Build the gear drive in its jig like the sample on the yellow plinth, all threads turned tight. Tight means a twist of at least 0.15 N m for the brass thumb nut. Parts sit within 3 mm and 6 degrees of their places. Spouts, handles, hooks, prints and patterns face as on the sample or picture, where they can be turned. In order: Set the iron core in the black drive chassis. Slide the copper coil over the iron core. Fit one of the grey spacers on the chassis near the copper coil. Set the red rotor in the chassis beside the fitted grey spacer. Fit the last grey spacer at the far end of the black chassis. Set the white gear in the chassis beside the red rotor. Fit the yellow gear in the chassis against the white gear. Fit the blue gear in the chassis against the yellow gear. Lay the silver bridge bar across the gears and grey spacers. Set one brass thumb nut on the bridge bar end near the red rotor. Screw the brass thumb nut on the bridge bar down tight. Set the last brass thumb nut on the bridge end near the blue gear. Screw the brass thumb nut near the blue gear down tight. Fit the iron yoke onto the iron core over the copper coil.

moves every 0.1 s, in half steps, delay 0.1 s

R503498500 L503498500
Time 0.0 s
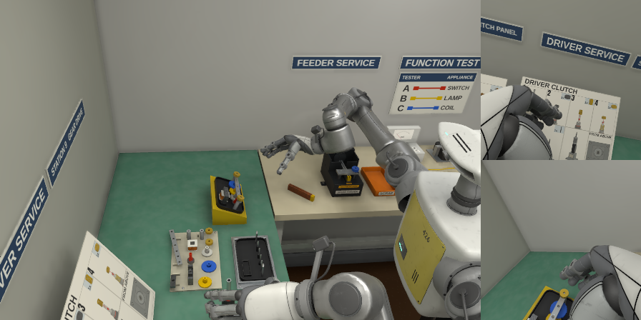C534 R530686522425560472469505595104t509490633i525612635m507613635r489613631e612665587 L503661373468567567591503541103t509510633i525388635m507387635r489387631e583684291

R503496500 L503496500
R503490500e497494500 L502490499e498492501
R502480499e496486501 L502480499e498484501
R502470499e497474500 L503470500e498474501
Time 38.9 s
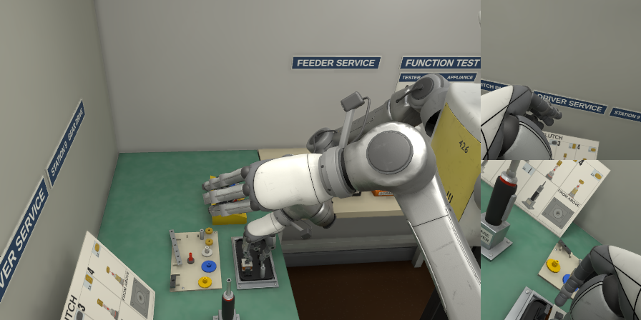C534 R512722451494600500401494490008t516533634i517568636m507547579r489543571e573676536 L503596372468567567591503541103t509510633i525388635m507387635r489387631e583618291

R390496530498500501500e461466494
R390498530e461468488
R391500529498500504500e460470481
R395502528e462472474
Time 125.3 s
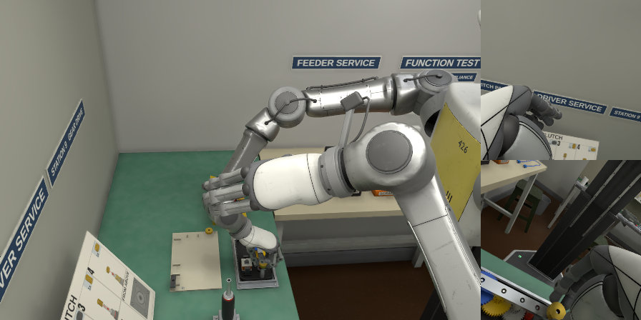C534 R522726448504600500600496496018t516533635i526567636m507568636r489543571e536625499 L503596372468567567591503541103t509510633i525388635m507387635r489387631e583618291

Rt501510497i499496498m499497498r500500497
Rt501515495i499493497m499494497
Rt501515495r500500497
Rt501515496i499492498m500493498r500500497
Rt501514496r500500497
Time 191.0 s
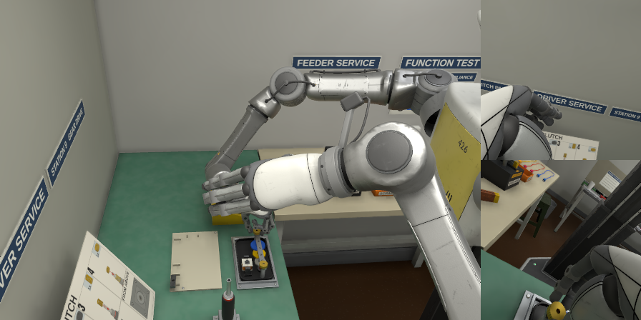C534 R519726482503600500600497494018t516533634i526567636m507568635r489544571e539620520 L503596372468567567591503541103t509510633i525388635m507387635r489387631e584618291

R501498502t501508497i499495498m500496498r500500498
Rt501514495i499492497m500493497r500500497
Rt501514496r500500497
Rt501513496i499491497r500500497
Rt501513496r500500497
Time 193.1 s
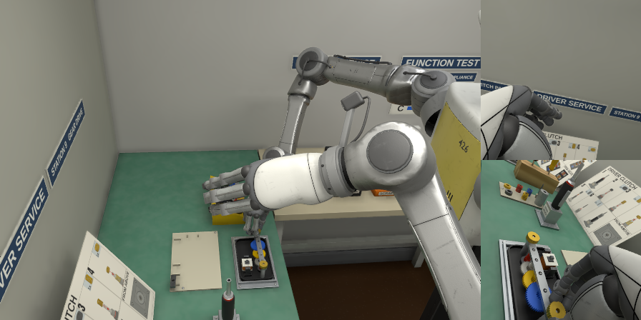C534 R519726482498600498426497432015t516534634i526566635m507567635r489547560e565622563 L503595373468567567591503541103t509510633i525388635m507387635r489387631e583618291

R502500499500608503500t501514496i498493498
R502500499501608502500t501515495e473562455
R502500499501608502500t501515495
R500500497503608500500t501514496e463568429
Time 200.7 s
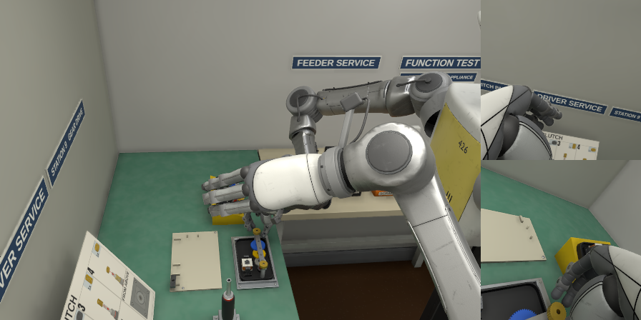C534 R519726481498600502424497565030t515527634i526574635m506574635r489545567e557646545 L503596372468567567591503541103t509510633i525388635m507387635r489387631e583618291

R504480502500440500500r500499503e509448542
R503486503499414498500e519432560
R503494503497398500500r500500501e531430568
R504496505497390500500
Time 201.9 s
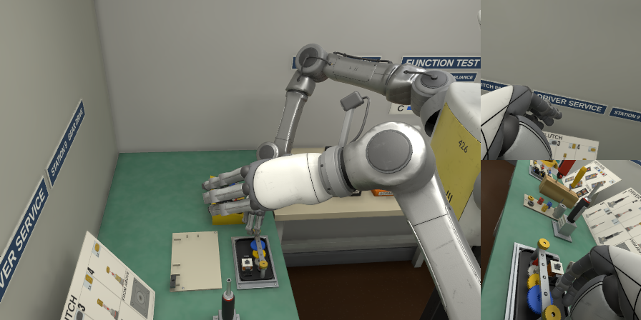C534 R519723482498600497488497401030t515527634i526574635m506574635r489544571e560616559 L503596373468567567591503541103t509510633i525388635m507387635r489387631e584618291

R500498503500390497500
R498496501500392497500
R499498498502392499500
R500498497502390499500e438506390
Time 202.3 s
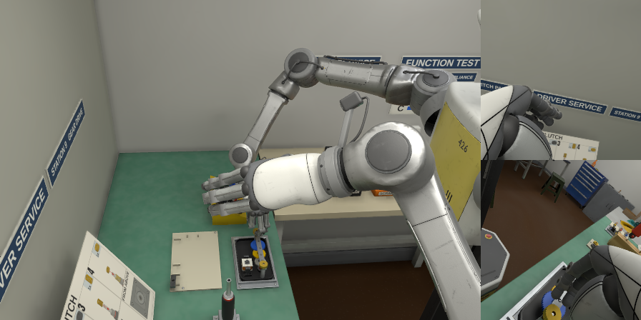C534 R519723482501600496553497415030t515527634i526574635m506574635r489544571e548617543 L503596373468567567591503541103t509510633i525388635m507387635r489387631e584618291

R500498497502390499500
R499498496503390500500
R500506497504408499500e471520412
R502514499504440499500
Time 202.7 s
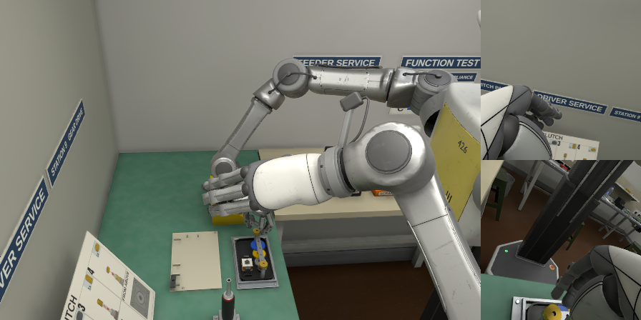C534 R518723482502600498597497477030t515527634i526574635m506574635r489544571e540618524 L503596372468567567591503541103t509510633i525388635m507387635r489387631e584618291

R503516500502470499500t501504500i500497500m500498500
R503508500500488500500t501505500i500494500m500494500
Rt501505500i500491500m500491500
Rt501504500i500496500m500496500
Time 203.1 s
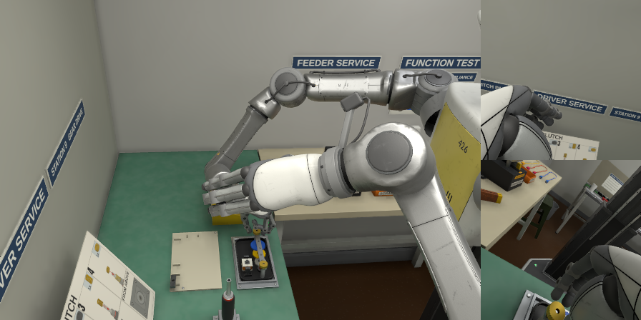C534 R518726482503600499600497497021t515532634i526568635m506569635r489544571e539620520 L503596372468567567591503541103t509510633i525388635m507387635r489387631e584618291

Rt501504500i500501500
R501498502t500499500i500499500
Rt500505498i499495499m500497499r500500499
Rt501510497i499491498m500494498r500500497
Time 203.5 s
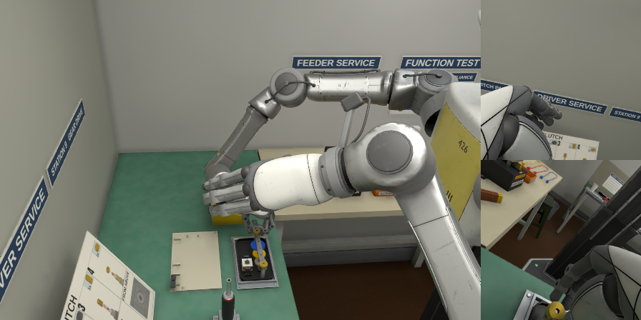C534 R519726482503600500600497497019t516533634i526568636m506568635r489544571e539620520 L503596372468567567591503541103t509510633i525388635m507387635r489387631e584618291

Rt501515495i498491497m500492497
Rt501514496r500500497
Rt501514496r500500497
Rt501513496r500500497
R501498502500512500500t501513496r500500497
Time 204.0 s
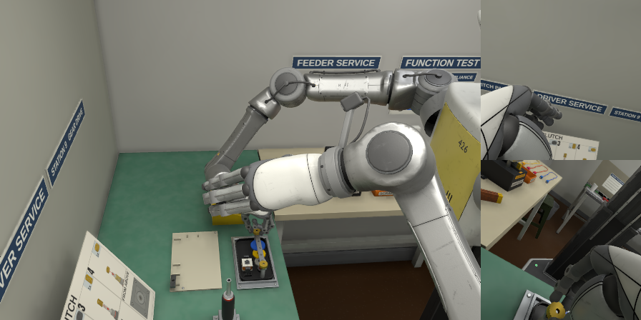C534 R519726482503600500600497497016t516535634i525567635m506567635r489544566e539620520 L503596372468567567591503541103t509510633i525388635m507387635r489387631e584618291

R501498502500532500500t501513496r500501497
R503500503500560500500t501513496r500501497
R503500503500586500500t500513496r500501497
R503500503498602501500t500513496r500501498
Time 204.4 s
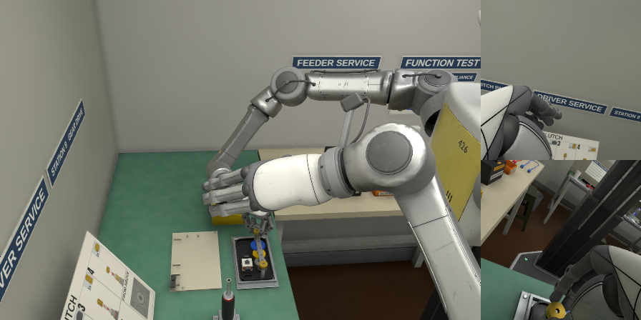C534 R519726482503600499594497467016t516535634i525567635m507567635r489545563e542622530 L503596372468567567591503541103t509510633i525388635m507387635r489387631e584618291

R504500505498608501500t500513496r500501498
R504498505498610501500t500513496r500501499
R503498503498610501500t500513496i499492498r500501499
R504500502497610503500t500513496
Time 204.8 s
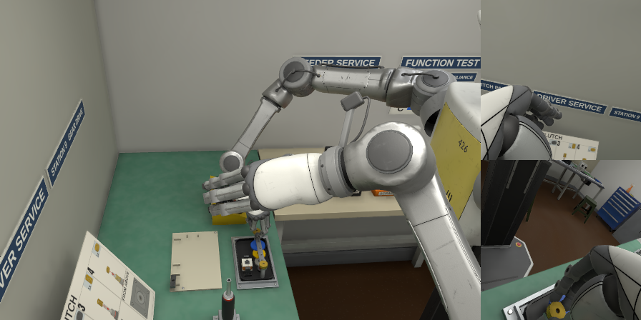C534 R519726482502600498544498410015t516535634i525567635m507567635r489546560e553621550 L503596372468567567591503541103t509510633i525388635m507387635r489387631e584618291

R504500502497608503500t500513496
R503498500497608503500t500513496
R503500500498610501500t500513496
R504500499498610501500t500514496
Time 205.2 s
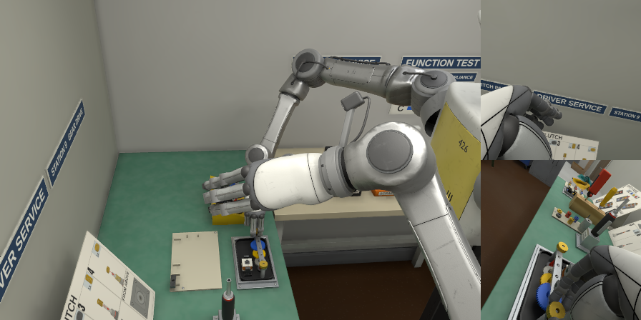C534 R519726482499600497459497409015t516534634i526566635m507566634r489546560e563620562 L503595373468567567591503541103t509510633i525388635m507387635r489387631e584618291

R503500497500608503500t500514496
R502500499500608503500t500514496
R502498499501608502500t500514496
R502500499501608502500t500515496e477558464
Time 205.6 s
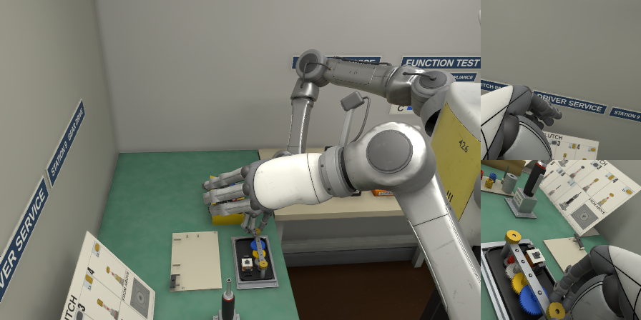C534 R519726482497600498406497465015t516534634i526566635m507566634r489546560e564626562 L503595372468567567591503541103t509510633i525388635m507387635r489387631e584618291

R502500496501608502500t500515496
R502500496501608502500t500515496e466570435
R500500497503608500500t500515495m500495498
R500500497504590502500t500508498i499497499m500497499e472560432
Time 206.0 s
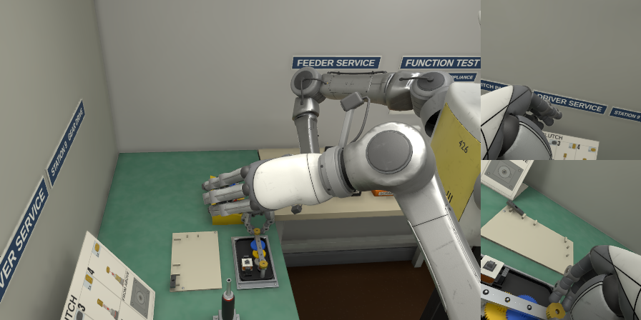C534 R519726482497600499405497532015t516534634i526566635m507566634r489546560e558639551 L503596372468567567591503541103t509510633i525388635m507387635r489387631e583618291

R502500499504558502500t500500499i500501500m500499500
R499498498503530500500t500499500m500501500
R500500500
Rt500499500i500501500m500501500
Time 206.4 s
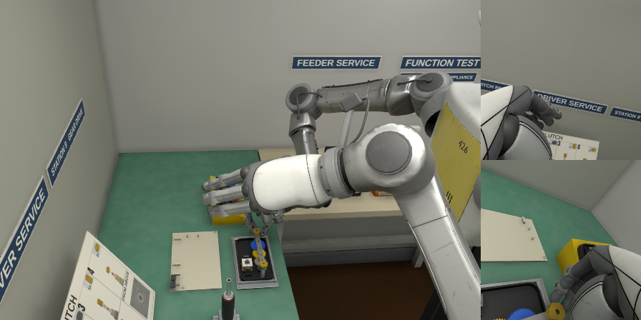C534 R519726482498600502424497565019t515532634i526567635m507567635r489546560e556645545 L503596372468567567591503541103t509510633i525388635m507387635r489387631e583618291

Ri500502500m500501500
Rt499496500i500505500m500506500r500500501
Rt499495500i500506500m500506500r500498505
Rt499497500i500505500r500497507
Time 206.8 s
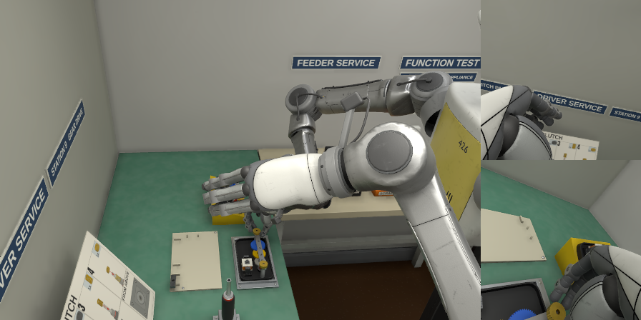C534 R519726481497600503424496565027t515528634i526571635m507572635r489546562e556645544 L503596372468567567591503541103t509510633i525388635m507387635r489387631e584618291

R501496502498496501500r500497507
R503488500498478501500m500501501r500499506
R504480502500452500500e504456533
R503482503500420500500e515438552
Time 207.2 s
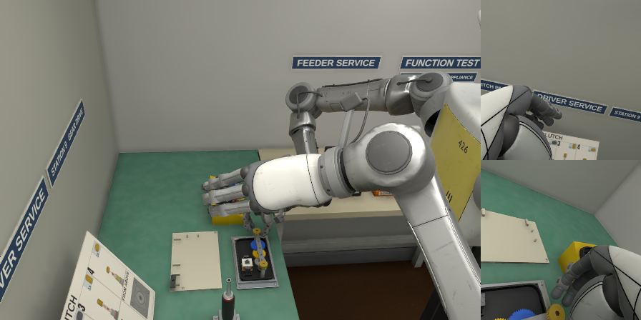C534 R519724481497600502411496546030t515527634i526574635m507574636r489543570e557641548 L503596372468567567591503541103t509510633i525388635m507387635r489387631e584618291

R501490504500394500500r500500501e530426569
R504494505498382501500r500500501e538426570
R504498505497378500500
R504498505499380498500e530438545
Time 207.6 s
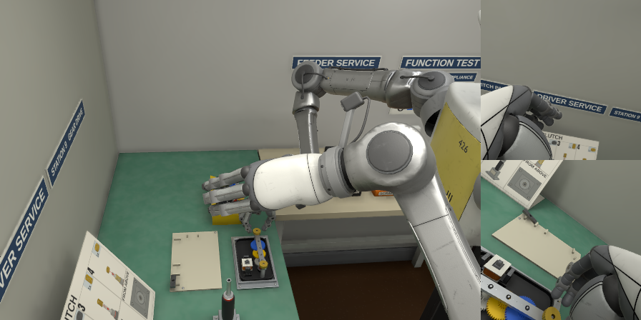C534 R519723481496600500403496475030t515527634i526574635m507574636r489543571e563626561 L503596372468567567591503541103t509510633i525388635m507387635r489387631e584618291

R501496504499380498500
R501498504499380498500
R500498503499378498500
R500496503497380497500
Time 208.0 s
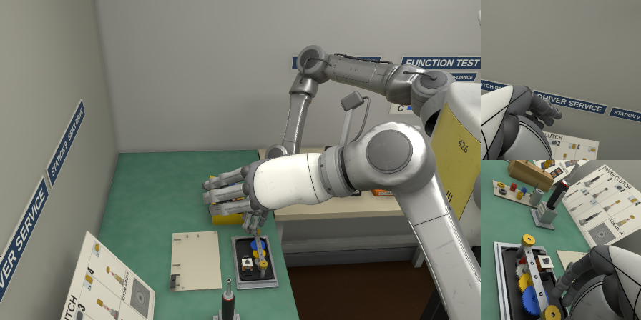C534 R519723482497600498456497410030t515527634i526574635m507574636r489543571e563617562 L503596373468567567591503541103t509510633i525388635m507387635r489387631e584618291

R500496503497380497500e448502445
R498496501500380497500
R498498501502380499500
R499496498502380499500
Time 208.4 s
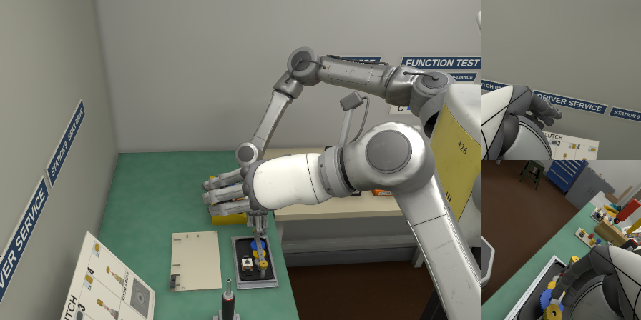C534 R519723482500600496540497408030t515527634i526574635m507574636r489543571e552617550 L503596373468567567591503541103t509510633i525388635m507387635r489387631e583618291

R499498498502380499500
R500498497503380497500
R499500496503386497500
R500508497503416497500
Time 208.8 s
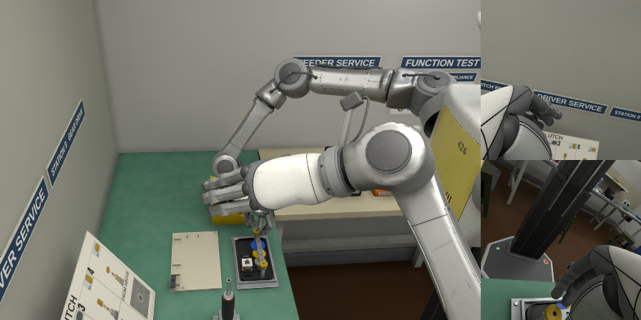C534 R518723482503600498595497469030t515527634i526574635m507574636r489543571e541619529 L503596372468567567591503541103t509510633i525388635m507387635r489387631e583618291

R502514499503450500500t500501500i500498500m500498500
R503510500501478502500t501505500i500495500m500494500
Rt501508500
R504500502t501504500i500495500m500494500
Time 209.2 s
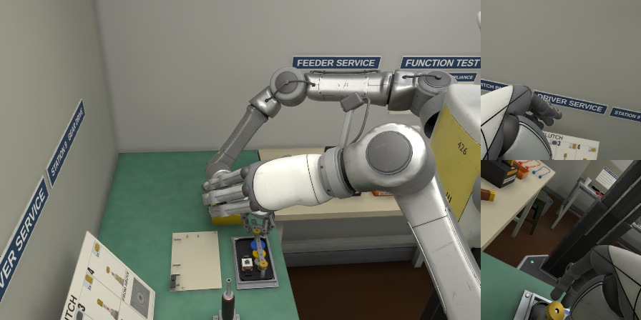C534 R518726482503600499600497491022t515531634i526570635m507569636r489543571e539620522 L503596372468567567591503541103t509510633i525388635m507387635r489387631e583618291

Rt501503500i500495500m500495499
Rt500499500i499500500m500499499
Rt500505498i499499499m500498498r500500499
Rt501511497i499497498m500496498r500500497
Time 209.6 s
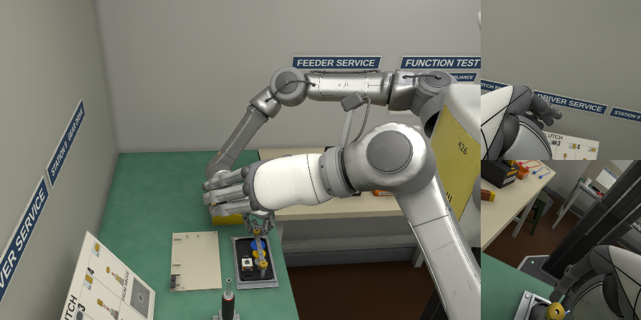C534 R519726482503600500600497491019t516533634i525568635m507568635r489543571e539620522 L503596372468567567591503541103t509510633i525388635m507387635r489387631e583618291

Rt501511497i499495498m500495498
Rt500509498r500500497
R503498500500502500500t500508498r500500497
R501498502500520500500t500508498r500500497
R503498503500544500500t500509498i500496499r500500497e509504526
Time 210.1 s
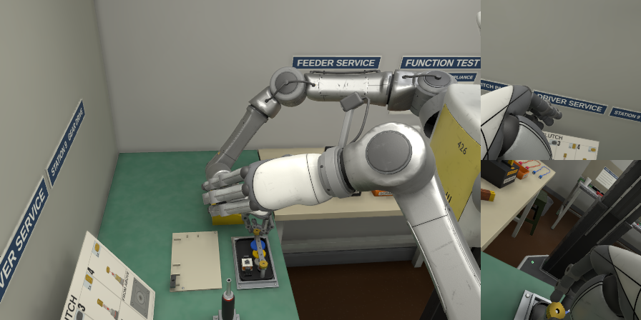C534 R519726482503600500599497489017t516535634i525568635m507567635r489543567e539621523 L503596372468567567591503541103t509510633i525388635m507387635r489387631e583618291

R503500503500574500500t500509498r500501497
R503500503498596501500t500509497r500501497
R502500506498606501500t500510497i499495499m500495498r500501497
R504498505497608500500t500511496i499494498m499494498r500501498
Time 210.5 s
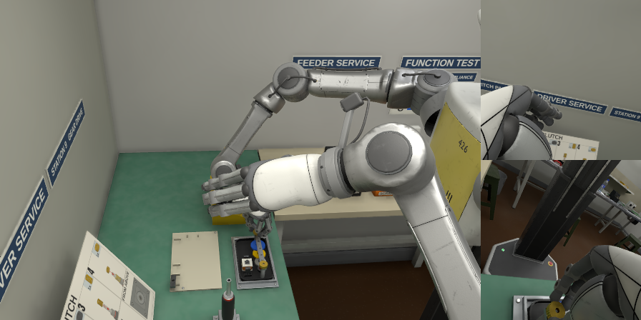C534 R519726482502600499578497438016t516535634i526568635m507567635r489544563e546620538 L503596372468567567591503541103t509510633i525388635m507387635r489387631e584618291

R504498502497608500500t500513496i499493498m499493498r500501498
R504498502498608501500t500513496r500501499
R504498502497608503500t500513496m500494498r500502499
R503498500497608503500t500513496
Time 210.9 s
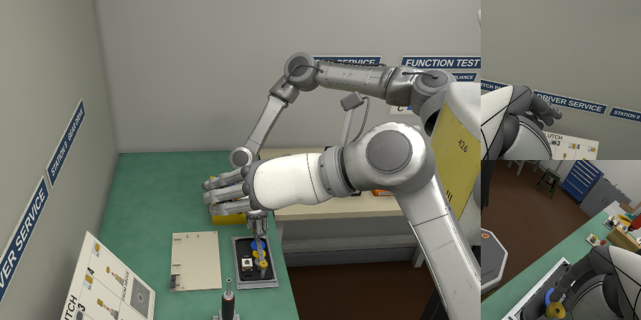C534 R519726482500600497503497400015t516535633i526567635m506566635r489546560e558620556 L503596373468567567591503541103t509510633i525388635m507387635r489387631e584618291

R503498500498606501500t500513496
R504498499498608501500t500513496
R503500497500608503500t500513496
R502498499500608503500t500514496
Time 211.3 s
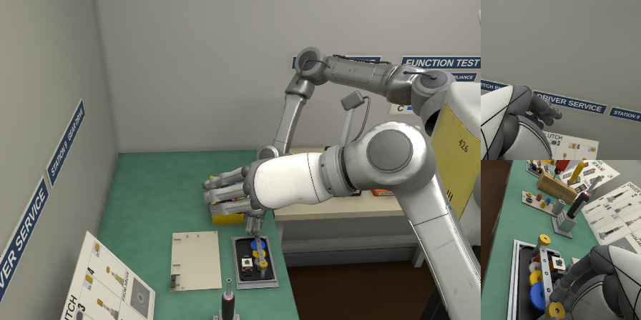C534 R519726482499600497440497420015t516535633i526567635m506566635r489547560e565621563 L503595373468567567591503541103t509510633i525388635m507387635r489387631e584618291

R502498499500608503500t500514496
R502498499501608502500t500514496e487562472
R502500499501608502500t500514496e471562454
R500500497501606502500t500514496
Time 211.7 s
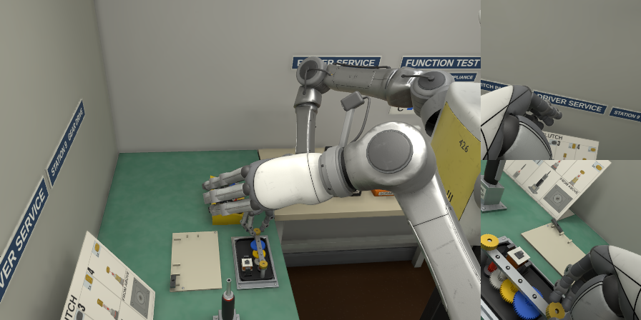C534 R519726482497600499401497485015t516534634i526566635m506566635r489547560e563632559 L503595373468567567591503541103t509510633i525388635m507387635r489387631e583618291

R500498497501608502500t500514496e468574431
R500498497503602500500t500511497i499497499m500496499
R500498500504576502500t500504499i500499500m500499500e477550441
R500498500504544502500t500500499i500501500m500501500
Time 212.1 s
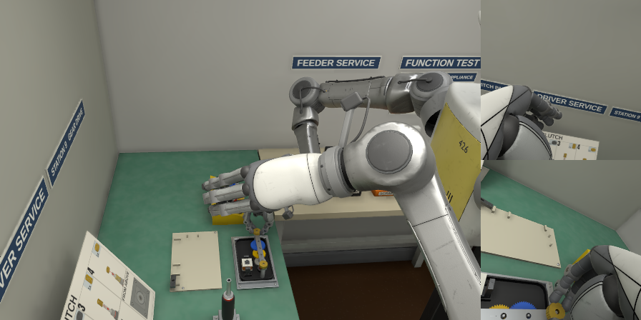C534 R519726482497600501419497558016t516534634i526566635m506566635r489547560e558645547 L503596372468567567591503541103t509510633i525388635m507387635r489387631e583618291

R500498500503520500500t500499500
Ri500501500m500501500
Rt500499500i500502500m500501500
Rt500498500i500503500m500503500
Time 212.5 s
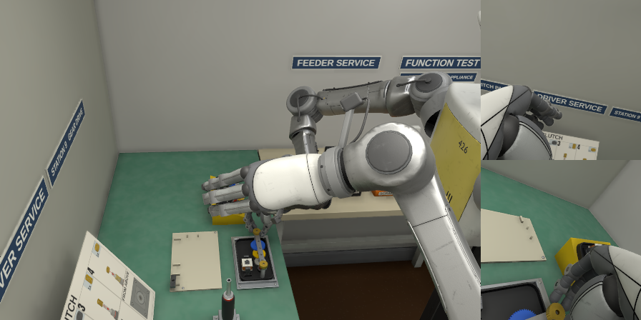C534 R519726481498600502424497565019t515532634i526567635m506567635r489547560e557647545 L503596372468567567591503541103t509510633i525388635m507387635r489387631e583618291

Rt499495500i500505500m500506500r500498503
R501500502t499496500r500497507
Ri500504501r500497507
R501498502498496501500r500499506
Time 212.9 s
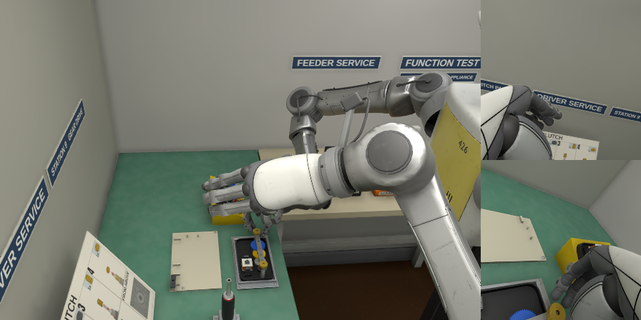C534 R519726481497600503424496565029t515527634i526572635m507573635r489544565e557647545 L503596372468567567591503541103t509510633i525388635m507387635r489387631e584618291

R503488500498476501500m500501500r500499504
R504482502500450500500r500500503e507458536
R503484503500418500500r500500502e516436557
R503490503500394500500e528426568
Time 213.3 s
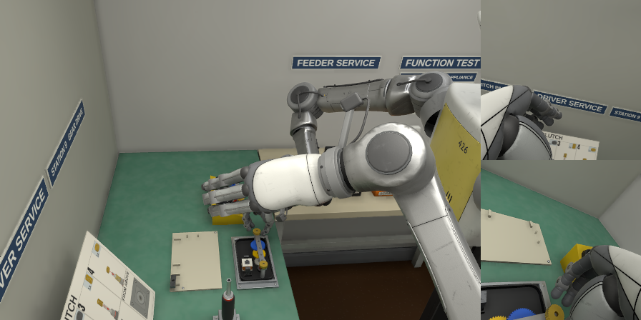C534 R519724481497600502407496537031t515527634i526574636m507574635r489544570e559639552 L503596372468567567591503541103t509510633i525388635m507387635r489387631e584618291

R504494505498380501500r500500501e539420574
R504496505497378500500
R504498505499378498500e526430543
R501498504499378498500
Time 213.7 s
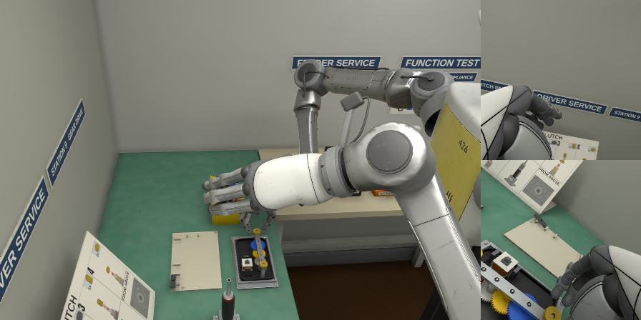C534 R519723481496600499412497453031t515527634i526574636m507574635r489544571e565624563 L503595373468567567591503541103t509510633i525388635m507387635r489387631e584618291

R501498504499378498500
R500496503497378500500
R500496503499378498500
R500496503499378498500e441494437
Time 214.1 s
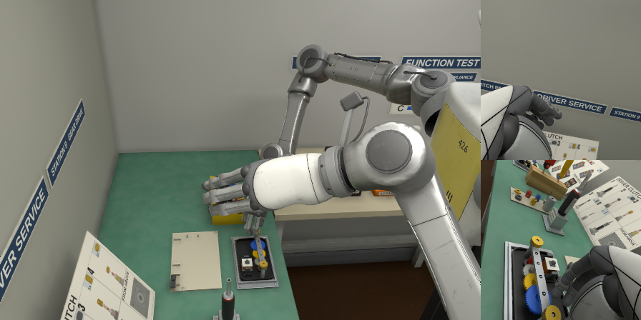C534 R519723482498600497479497402031t515527634i526574636m507574635r489544571e561616560 L503596373468567567591503541103t509510633i525388635m507387635r489387631e584618291

R497496503500378497500
R498498501502378499500
R499498498503378497500
R499498498503378497500
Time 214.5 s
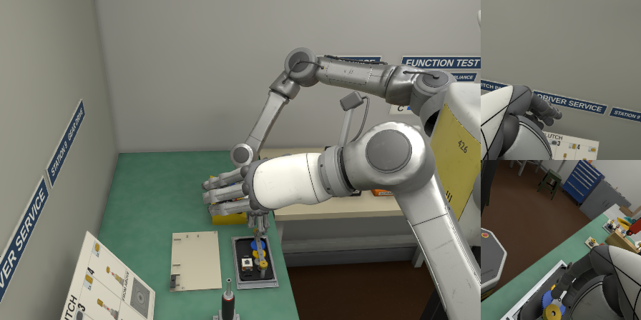C534 R519723482501600496562497421031t515527634i526574636m507574635r489544571e548617543 L503596373468567567591503541103t509510633i525388635m507387635r489387631e584618291

R497498497503378497500
R500502497502386499500
R500508497503416500500
R502514499503450500500t500501500i499497500m500498500e486524449
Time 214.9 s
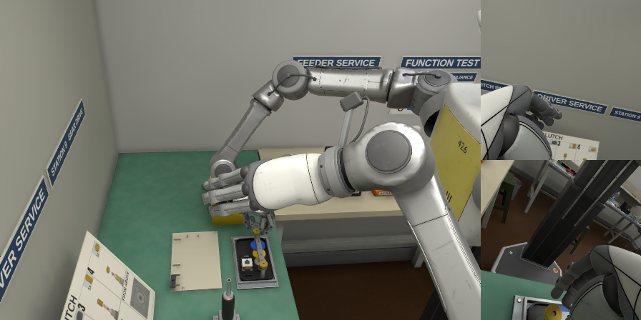C534 R518724482503600498598497481031t515527634i526574636m507574635r489544571e539619524 L503596372468567567591503541103t509510633i525388635m507387635r489387631e584618291

R503508500503476500500t501504501i499494500m500495500
R504504502t501507501i500494500
Rt501506500i500494500m500495500
Rt501505500i500495500m500495500
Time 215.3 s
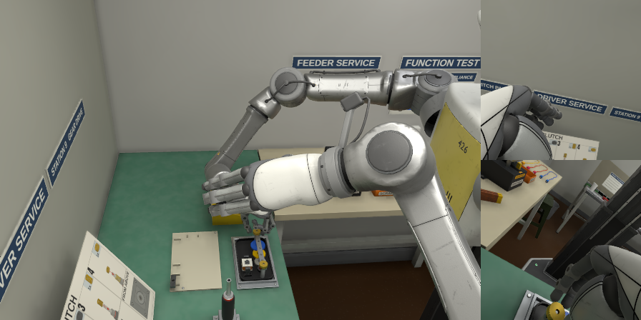C534 R519726482503600500600497497021t515532635i526568636m506570635r489544571e539621521 L503596372468567567591503541103t509510633i525388635m507387635r489387631e584618291

Rt501504500i500499500m500495500
Rt500506499i499496499m500498499r500500499
Rt501512496i499493497m500496497r500500497
Rt501514495i499492497m500495497
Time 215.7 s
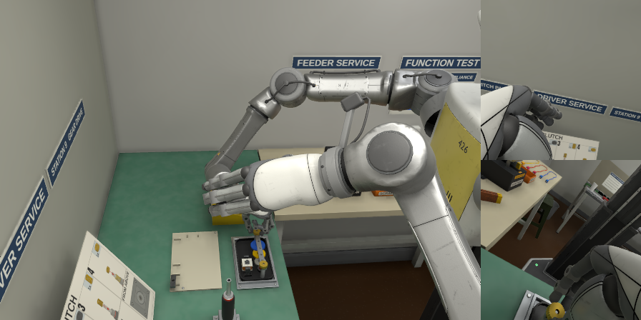C534 R519726482503600500600497496017t516535635i526567636m507568635r489544570e539621521 L503596372468567567591503541103t509510633i525388635m507387635r489387631e584618291

Rt501513495r500500497
R503498500500504500500t501514496i498491498m500493498r500500497
R503498500500522500500t501514496r500500497
R503498503500544500500t501514496r500500497
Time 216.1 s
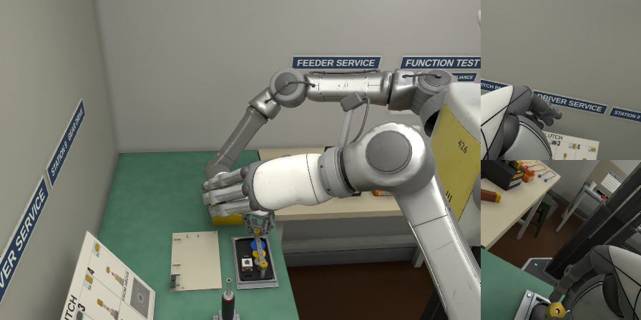C534 R518726482503600500599497490015t516535634i526567636m507567635r489544566e539621522 L503596372468567567591503541103t509510633i525388635m507387635r489387631e584618291

R503498503498574501500t501515496i498490497r500501497
R503500503498596501500t501515496r500501497
R503500503497606500500t501516495m499493497r500501497
R503500503497608500500t501516495
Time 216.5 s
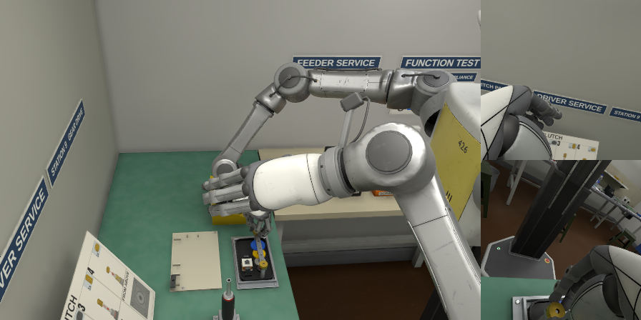C534 R519726482503600499575497434015t516535634i526566636m507567635r489545562e546622538 L503596373468567567591503541103t509510633i525388635m507387635r489387631e584618291

R503500503498608501500t501516495r500501498e557494593
R504498502497610503500t501516495
R503500500497608503500t501516495r500502499
R503500500498608501500t501516495
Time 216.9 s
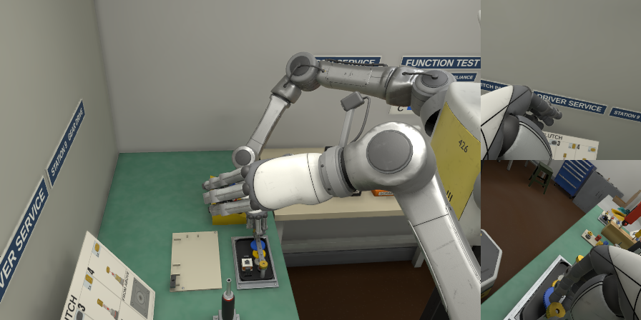C534 R519726482500600497506497400015t516535634i526566636m506566635r489546560e558620556 L503596372468567567591503541103t509510633i525388635m507387635r489387631e584618291

R503498500498608501500t501516495
R502498499500608503500t501516495
R502500499500608503500t501516495
R502498499500608503500t501516495
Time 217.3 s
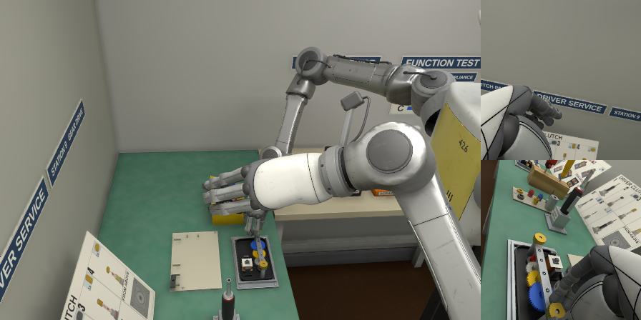C534 R519726482498600497427497432015t516535634i526566636m506566635r489547560e564620563 L503596372468567567591503541103t509510633i525388635m507387635r489387631e584618291

R502498499500608503500t501516495
R502500499501606502500t501516495e484556472
R500500497503608503500t501516495
R500500497503608503500t501516495e464566439
